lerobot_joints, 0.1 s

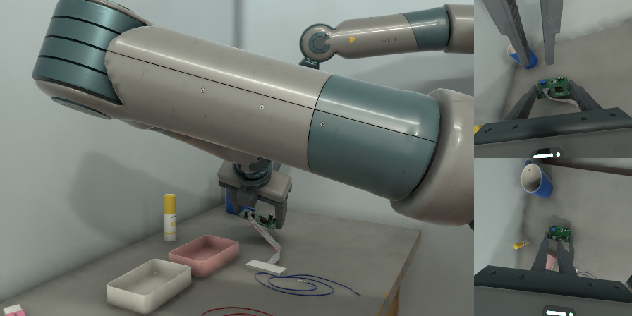R joints 119 -18 -109 57 -56 63 -74, 627 307 162, 20 30 -93, -56 -74 -36, 22. L joints -46 115 33 126 52 -31 39, 631 324 55, 68 -30 -67, -58 -78 -24, 84. Torso joints 541. Camera -239 615 329, 95 -26 -17, -27 -96 0
{"right_j1.pos": 119.2, "right_j2.pos": -18.0, "right_j3.pos": -109.0, "right_j4.pos": 57.1, "right_j5.pos": -55.9, "right_j6.pos": 62.9, "right_j7.pos": -73.8, "right_grip.pos": 17, "left_j1.pos": -45.7, "left_j2.pos": 114.5, "left_j3.pos": 33.4, "left_j4.pos": 126.2, "left_j5.pos": 52.3, "left_j6.pos": -30.6, "left_j7.pos": 38.8, "left_grip.pos": 65, "t1.pos": 540.7}

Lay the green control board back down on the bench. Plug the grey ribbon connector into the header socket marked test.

{"right_j1.pos": 120.0, "right_j2.pos": -17.9, "right_j3.pos": -107.9, "right_j4.pos": 55.7, "right_j5.pos": -55.2, "right_j6.pos": 64.8, "right_j7.pos": -74.7, "right_grip.pos": 17, "left_j1.pos": -43.8, "left_j2.pos": 115.8, "left_j3.pos": 26.4, "left_j4.pos": 119.0, "left_j5.pos": 67.2, "left_j6.pos": -18.9, "left_j7.pos": 27.8, "left_grip.pos": 58, "t1.pos": 541.2}
